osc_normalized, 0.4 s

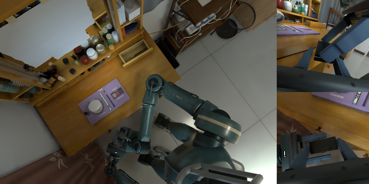R 379 24 29, 54 7 -84, 12 -99 0, 71. L 383 22 -2, 13 -99 -2, -99 -13 1, 50. Base. Camera 358 -130 1097, 4 -10 -99, -91 -43 1

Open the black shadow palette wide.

[0.001, 0.000, -0.019, 0.000, 0.000, 0.000, -0.11, 0.000, 0.000, 0.000, 0.000, 0.000, 0.000, 0.09, 0.000, 0.000, 0.000]
